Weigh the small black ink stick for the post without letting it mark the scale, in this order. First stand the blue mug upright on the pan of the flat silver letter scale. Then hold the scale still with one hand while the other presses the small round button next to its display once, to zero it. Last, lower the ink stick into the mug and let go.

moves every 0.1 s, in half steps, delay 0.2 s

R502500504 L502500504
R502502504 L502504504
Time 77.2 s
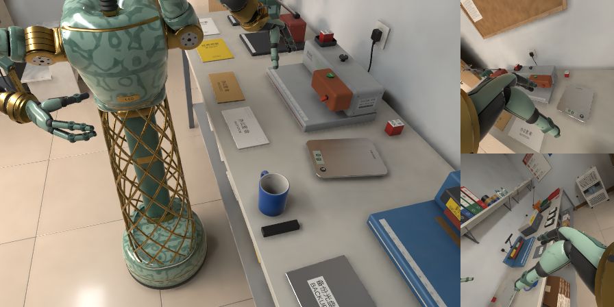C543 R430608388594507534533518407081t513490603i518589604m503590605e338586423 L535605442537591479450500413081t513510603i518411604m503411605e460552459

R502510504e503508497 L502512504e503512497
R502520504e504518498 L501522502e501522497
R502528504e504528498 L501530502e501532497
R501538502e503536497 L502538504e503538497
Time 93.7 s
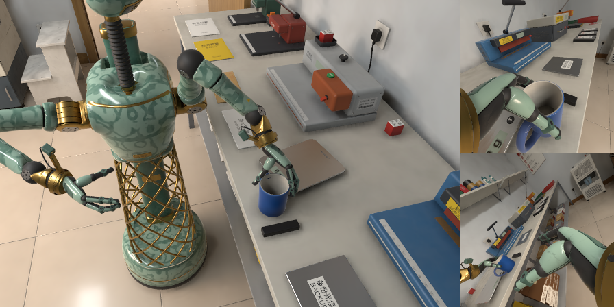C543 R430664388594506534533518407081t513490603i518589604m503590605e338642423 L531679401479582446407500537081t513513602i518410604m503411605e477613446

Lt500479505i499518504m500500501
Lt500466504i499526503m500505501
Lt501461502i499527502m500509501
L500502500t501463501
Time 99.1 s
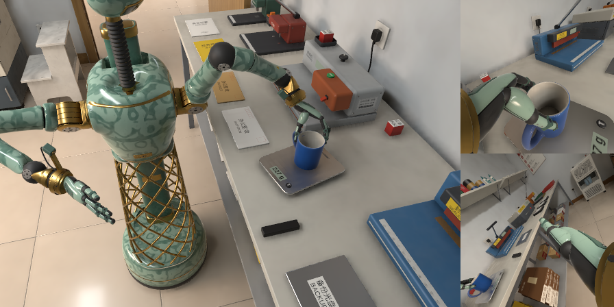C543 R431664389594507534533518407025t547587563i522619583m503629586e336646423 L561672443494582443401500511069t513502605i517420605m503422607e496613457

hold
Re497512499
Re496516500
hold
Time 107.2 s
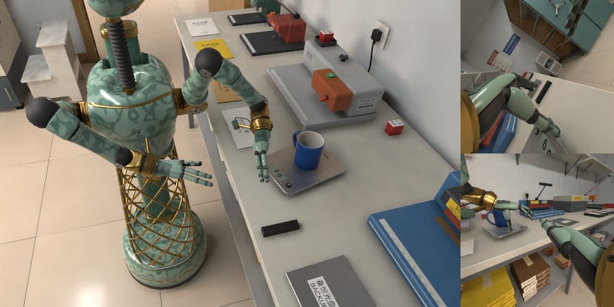C543 R475684420559565548574480436025t547587563i523621581m504628586e393624412 L525682419516590458505541591081t513511603i517412605m503410605e487613450

hold
R496500502
hold
L498504501
L499512503
L500522504
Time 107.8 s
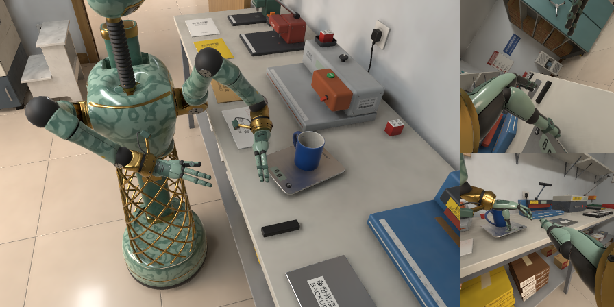C543 R475684421559565547574480436025t547587563i523621581m504628586e393624411 L525682419516590458505541591081t513511603i517412605m503410605e487613450

L502530505
L510528509
L519518513
L525510517
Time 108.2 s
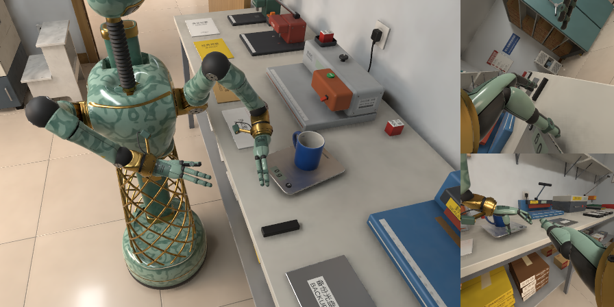C543 R475684420559565547574480436025t547587563i523621581m504628586e393624412 L527689420516590458505541591081t513511603i517412605m503410605e494616449

L533504520
L538500522t493503499
L539500524502500499500t490504498
L538500522t489504498
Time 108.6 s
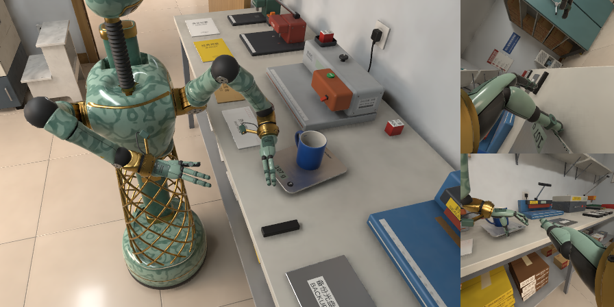C543 R474684420559565547574480436025t547587563i523621581m504628585e393624412 L532690423515590458504542591081t520508604i517412605m503410605e499618450

L540500522t488504498
L538500522t488504498
L538498521t488504498
L536498521t489503498
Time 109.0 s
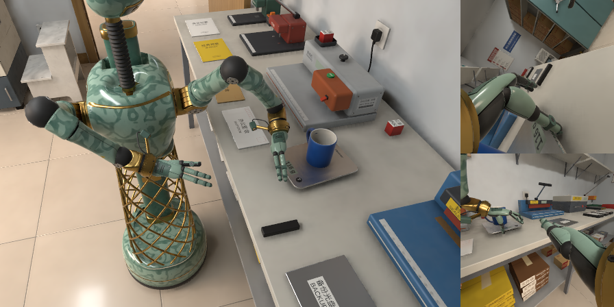C543 R475684421559565548574480436025t547587563i523621581m504628585e393624412 L540690427515590459504541591081t516510604i517412605m503410605e504620453

L536498521
L536498521
L536498521
L535498520
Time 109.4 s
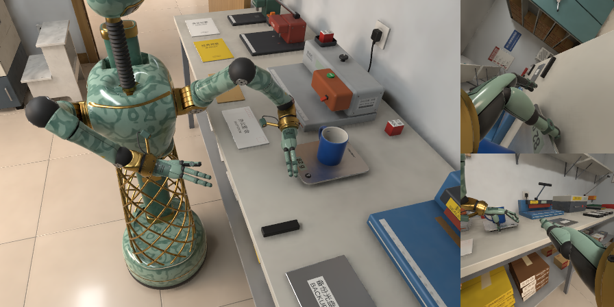C543 R475684421559565547574480436025t547587563i523621581m504628585e393624412 L549690432515590459504541591081t512512603i517412605m503410605e511624457

L535498520t493500499
L532498519
L527496516
L516486511t494499500
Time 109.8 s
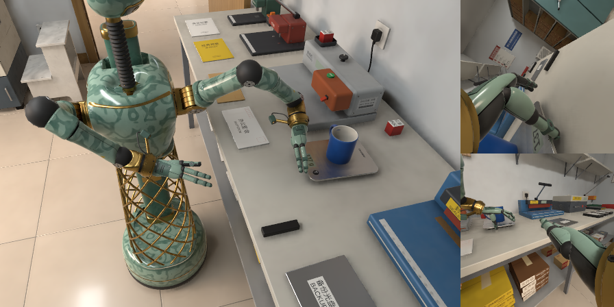C543 R475684421559565547574480436025t547587563i523621581m504628585e393624411 L556690436515590459504541591081t511512603i517412605m503410605e514626459

L504474500
L492464482503498503500
L486460464506496508500t495499500
L481468438512496517500t501499501
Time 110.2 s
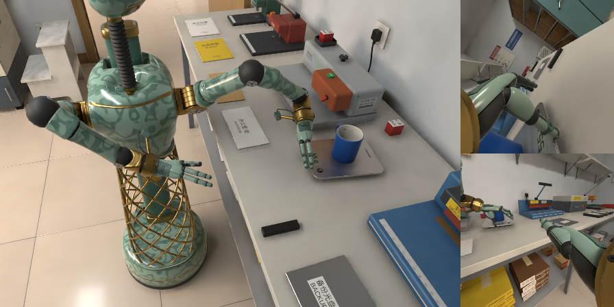C543 R475684421559565547574480436025t547587563i523621581m504628585e393624411 L558686436514591460503540592081t508511602i517412605m503410605e514626459

L480482415515492524500t506499501
L479492404517490528500t506500501
L480496401519490529500
L481496403517490528500
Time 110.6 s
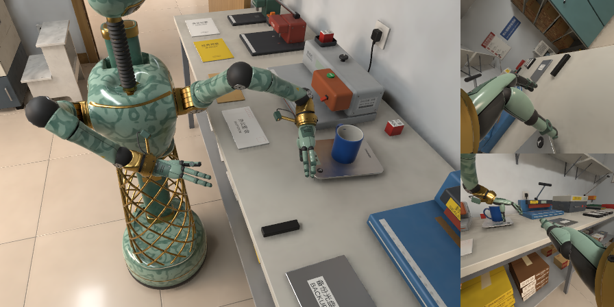C543 R475684420559565547574480436025t547587563i523621581m504628585e393624411 L554681419500596471492529595081t511510603i517412605m503410605e506625449

L481496408516490526500
L481498412516490526500
L482498416513490525500
L486498430511492519500
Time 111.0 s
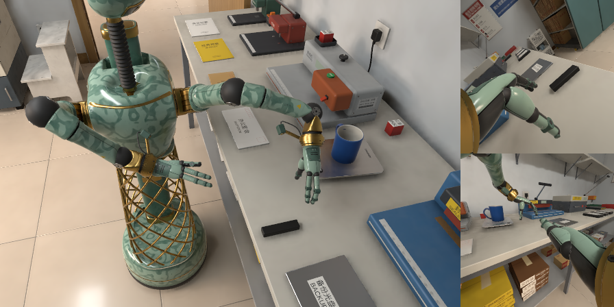C543 R475684420559565547574480436025t547587563i523621581m504628585e393624412 L550681398482597485480512597081t512511603i517412605m503410605e504632440

L488498444509494516500
L489498461505494511500
L491500480501496508500
L492500492
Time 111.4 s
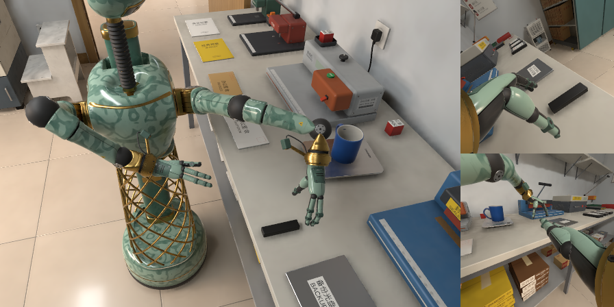C543 R475684420559565547574480436025t547587563i523621581m504628585e393624412 L547681385470595492475500597081t512511603i517412605m503410605e510642439

hold
hold
hold
hold
L493506505t500492502i500507501m500507500
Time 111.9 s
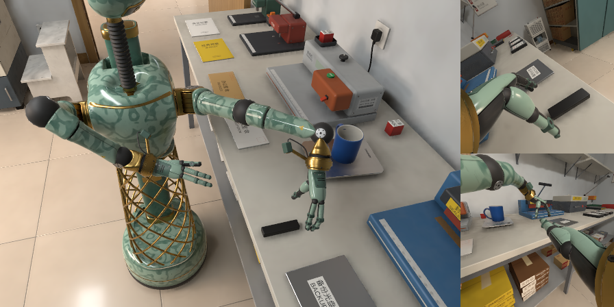C543 R475684421559565547574480436025t547587563i523621581m504628585e393624412 L547681383468594492474500597081t512511603i517412605m503410605e512644440

L491516504t500486502i500512501m500512500
L485530505t500488501m500512500
L482542504t500490500m500512500
L482544504502500499500i501505499m500505500
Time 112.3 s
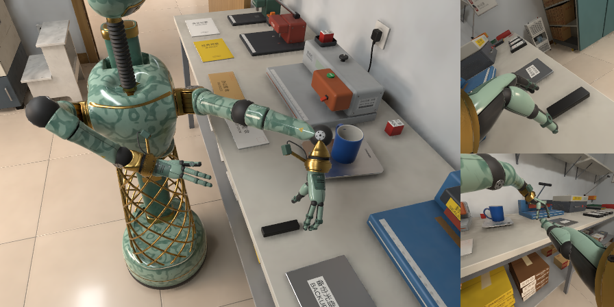C543 R475684421559565547574480436025t547587563i523621581m504628585e393624412 L546685383468594491474500597065t512500606i517424607m503421605e509644437

L485540505t500497498i500502499m500505500
L491528504t500500499i500503500m500503500
L495514502i500499500m500501500
Lt501493500i500506500m500503500
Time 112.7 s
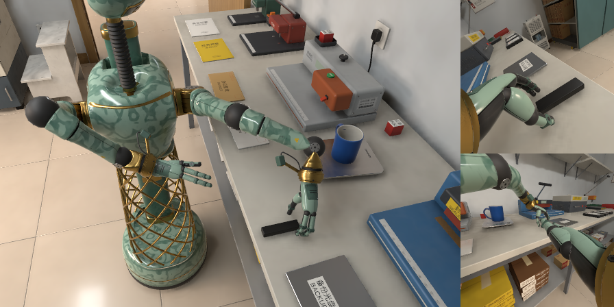C543 R475684420559565547574480436025t547587563i523621581m504628585e393624412 L544693383468594492474500597054t512494605i518427605m503427605e506644435

Lt500498500i500502500m500501500
Lt500492500i500504500m500503500
L495500502t500501500i500499500m500499500
Lt500497500i500504500m500504500
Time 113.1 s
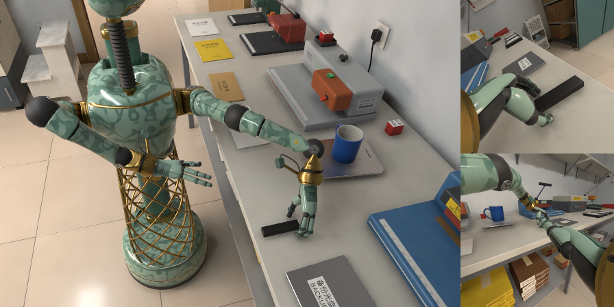C543 R475684421559565547574480436025t547587563i523621581m504628585e393624412 L544694383468595492474500597048t513490604i518431605m504430605e506645435

Lt500490500i500512500m500512500
Lt500489500
L495500504t500489500i500512500m500512500
Lt500497500i500506500m500505500
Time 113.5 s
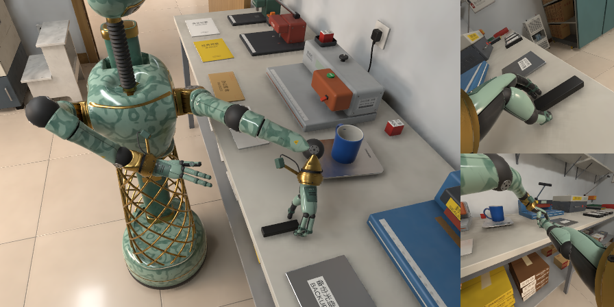C543 R475684420559565547574480436025t547587563i523621581m504628585e393624412 L544694383468595492474500597030t513482605i518440606m504439605e506645434

Lt500497500i500504500m500505500
Lt500495498i500505498m500501499
Lt502481494i500512496m500505498
Lt503471488i499519492m500508496
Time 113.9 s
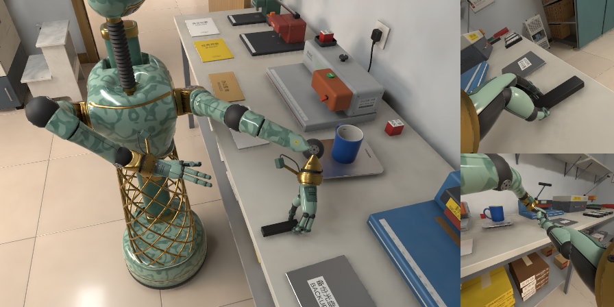C543 R475684420559565547574480436025t547587563i523621581m504628585e393624412 L544694383468595492474500597021t513479605i518445606m504445605e506645434

L495490502t503470487i499520491m500509496
L495478504t503474490i499519493m500508497
L500464511502498495500t502481493i500514495m500506498
L506450519507494490500m500505498
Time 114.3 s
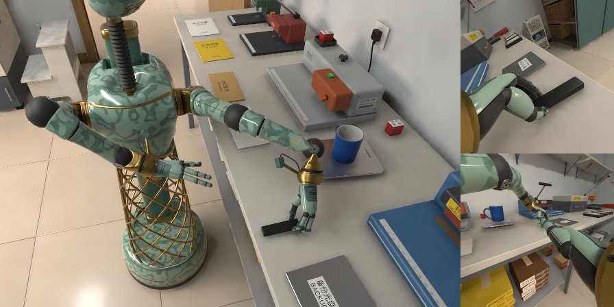C543 R475684420559565547574480436025t547587563i523621581m504628585e393624412 L544692383468595492474499597018t512476604i518446605m503445604e506644435

L515440535515488480500t502483495i499513496
L527438551522484471500t502484495i499512496
L536440563526478464500t502483495
L542442571531476460500t503481494i500513496
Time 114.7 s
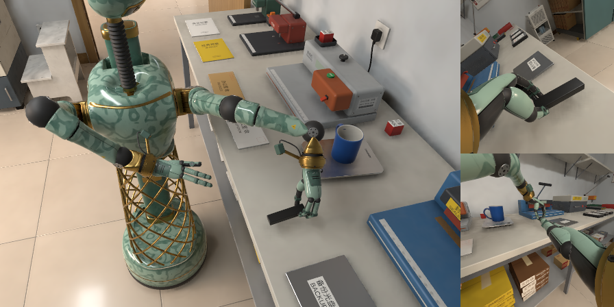C543 R475684420559565547574480436025t547587563i523621581m504628585e393624412 L549680390483599500466494594019t512477604i517446605m503445604e501636435

L545442572534476459500t503479492i500515494m501506498
L547444571534474459500t503477492i499516494
L546446569532474458500t502478492i499516494
L544448570532476459500
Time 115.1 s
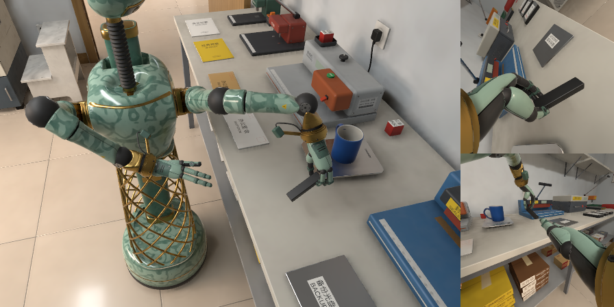C543 R475684421559565548574480436025t547587563i523621581m504628585e393624412 L561667406511597523446486583019t513477604i518446605m504445604e495631434

L544446570532476459500t503477492
L547446571533476457500
L549448570533476457500
L549450572534476459500
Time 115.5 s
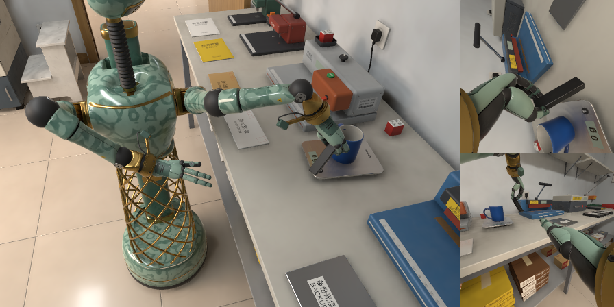C543 R475684420559565547574480436025t547587563i523621581m504628585e393624412 L572655422532581548427489568019t513477604i518446605m504445604e493633432

L550456574529478463500
L551466576523482468500
L549480572516488477500t502479492i499515494
L542492565510494489500
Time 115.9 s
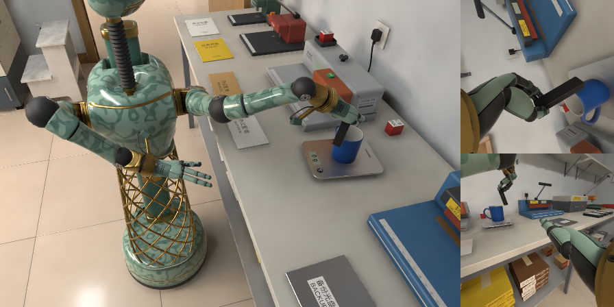C543 R475684420559565547574480436025t547587563i523621581m504628585e393624412 L584645439542558569415498553019t513477604i518446605m504445605e498637432

L530498548
L516500530501498497500t502482494i499513496m500505499
L505502515t502484495i499511496m499504499
Li500512496
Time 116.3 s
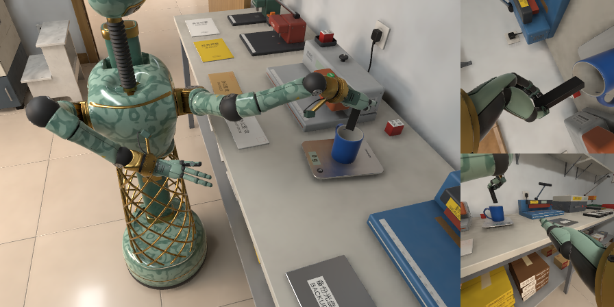C543 R475684421559565547574480436025t547587563i523621581m504628585e393624412 L592644449542553573413500550019t513477604i518446605m504445605e504638436

Li500512496
Lt502485495
hold
hold
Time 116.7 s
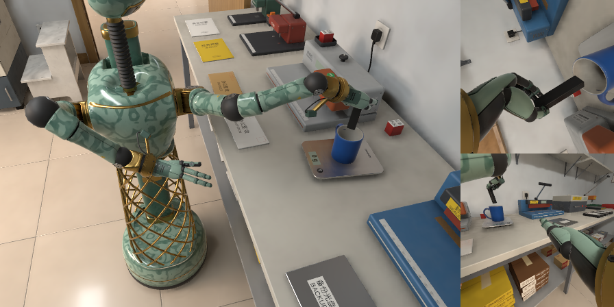C543 R475684420559565547574480436025t547587563i523621581m504628585e393624412 L592644450542553574413500550019t513477604i518446605m503445605e504638436

hold
L493498505
hold
L495500502
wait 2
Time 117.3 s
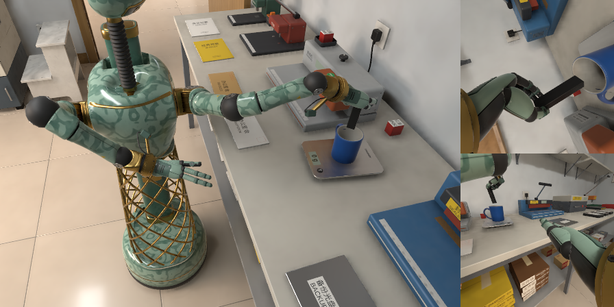C543 R475684421559565547574480436025t547587563i523621581m504628585e393624412 L592644450542553574413500550019t513477604i518446605m503445605e504638436

L496508500
L494518501
L491534500
L490550498500502500500
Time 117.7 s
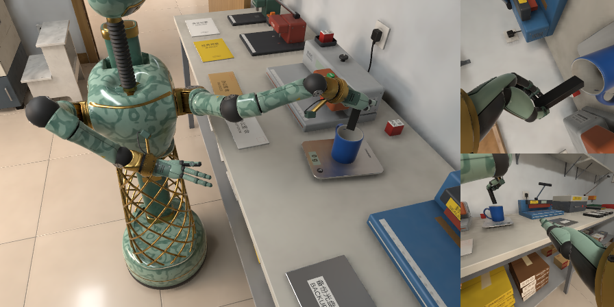C543 R475684421559565547574480436025t547587563i523621581m504628585e393624412 L592646450542553574413500550019t513477604i518446605m503445605e503639435

L490560498
L490564498t501483495i499513496m501505498e486528482
L490562498t501481494i499515495m501506498
L490556498t502478492i499516494m501507497
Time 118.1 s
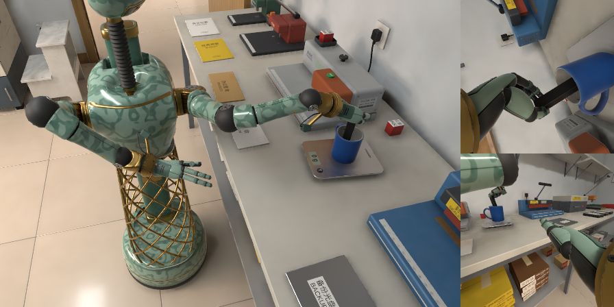C543 R475684420559565547574480436025t547587563i523621581m504628585e393624412 L591659449543553573414500551019t513477604i518446605m503445605e499644430

L490544498t502477492i499517494
L494528501
L496514502t502480494i500514495m500505498
L496508502t502485496i500511497m500504499
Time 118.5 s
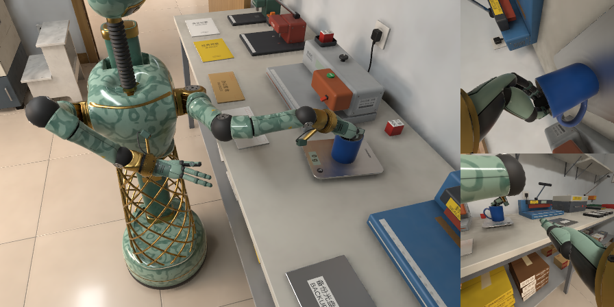C543 R475684420559565547574480436025t547587563i523621581m504628585e393624412 L590669448543553573414500551019t513477604i517446605m504445604e497649428

hold
Lm500503499
Lt502486496
Li500510496
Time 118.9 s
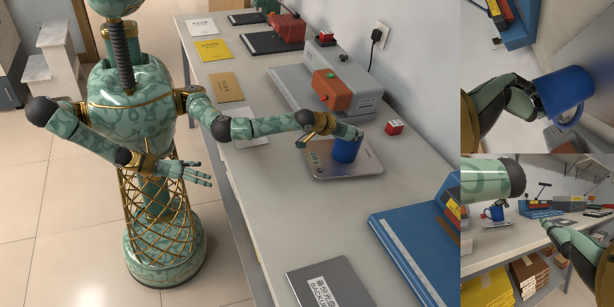C543 R475684421559565547574480436025t547587563i523621581m504628585e393624412 L590670448543553573414500551019t512477604i517446606m504445605e497650428

Lt501489497i500508497m500503499
Lt500496499i500503499m500501499
Lt500501500i500499500m500499500
Lt500502500i500498500m500498500
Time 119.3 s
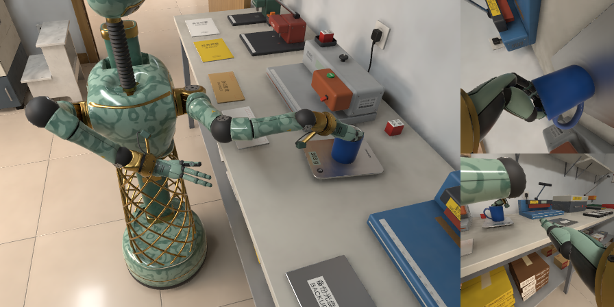C543 R475684421559565547574480436025t547587563i523621581m504628585e393624412 L590670448543553573414500551020t512478604i517446605m504445605e497650428

Lt501503500i500497500m500496500
Lt501503500i500497500
Lt501503500
Lt501504500i500498500
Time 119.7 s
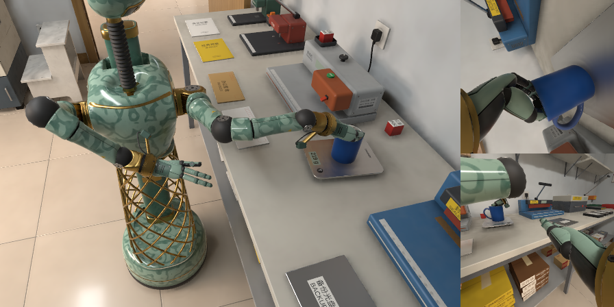C543 R475684420559565547574480436025t547587563i523621581m504628585e393624412 L590670448543553573414500551025t511480604i517443605m504442605e497650428

L495498502
L495492502t502504500
L496482500i500499500
L490468491
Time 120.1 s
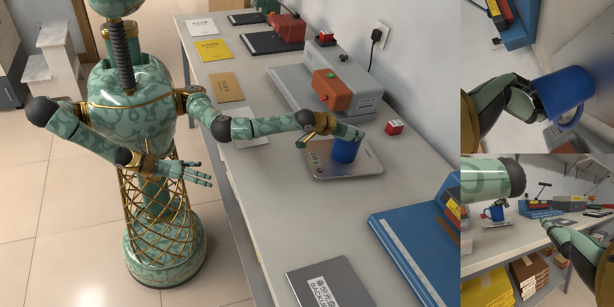C543 R475684421559565547574480436025t547587563i523621581m504628585e393624412 L589669448543553573414500551029t512482604i517441605m504441605e497649428

L482456479i500498500
L471454458t499498500i500499500
L463458442
L458464435t499498501i501500500m500499501
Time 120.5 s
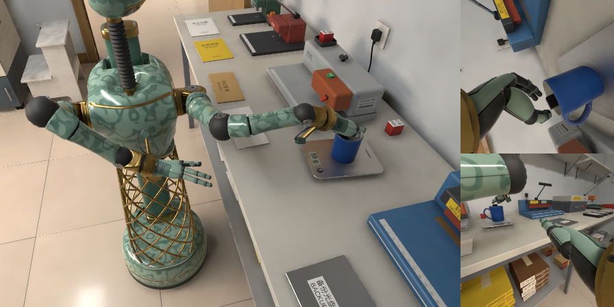C543 R475684421559565547574480436025t547587563i523621581m504628585e393624412 L586661442543553573414500551031t513484604i517439605m504440605e495647427

L459470437
L469478455
L481486476
L490494493
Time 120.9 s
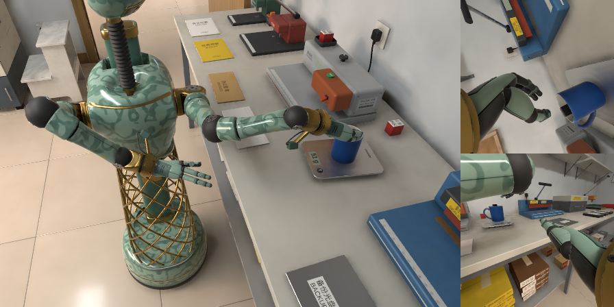C543 R475684420559565547574480436025t547587563i523621581m504628585e393624412 L578654429543553573414500551030t512482605i518440605m504439606e491647426

L496498500
hold
hold
hold
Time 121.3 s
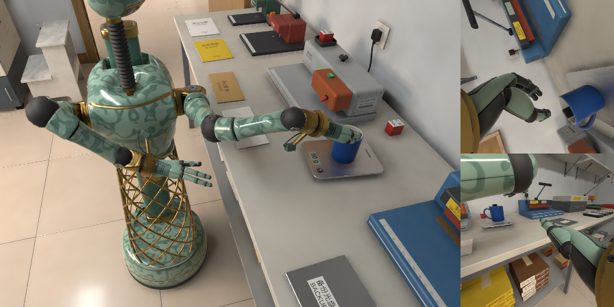C543 R475684421559565547574480436025t547587563i523621581m504628585e393624412 L577654427543553573414500551030t512482605i518440605m504439606e491647426

hold
hold
hold
hold
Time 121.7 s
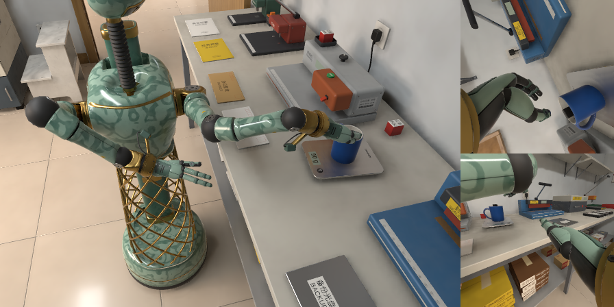C543 R475684420559565547574480436025t547587563i523621581m504628585e393624412 L577654427543553573414500551030t512482605i518440605m504439606e491647426

hold
hold
hold
hold
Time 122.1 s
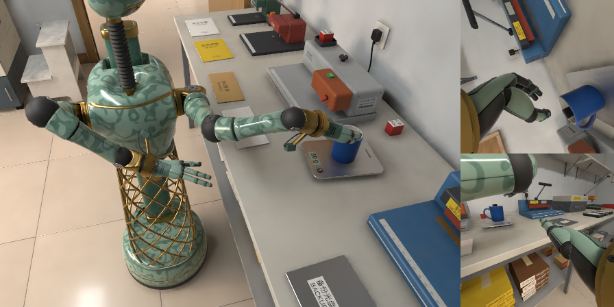C543 R475684420559565547574480436025t547587563i523621581m504628585e393624412 L577654427543553573414500551030t512482605i518440605m504439606e491647426

hold
hold
hold
hold
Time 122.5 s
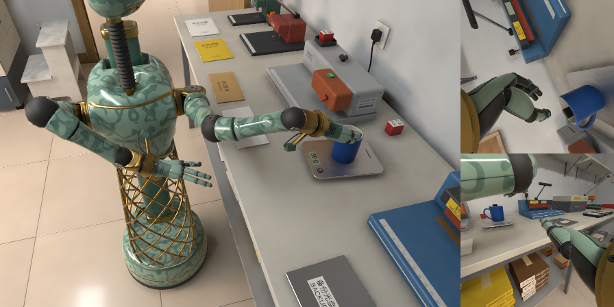C543 R475684420559565547574480436025t547587563i523621581m504628585e393624412 L577654427543553573414500551030t512482605i518440605m504439606e491647426

hold
hold
hold
hold
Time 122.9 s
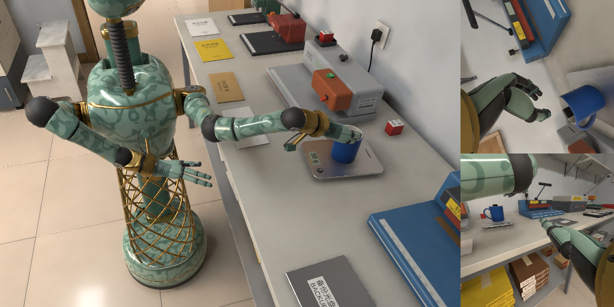C543 R475684420559565547574480436025t547587563i523621581m504628585e393624412 L577654427543553573414500551030t512482605i518440605m504439606e491647426

done
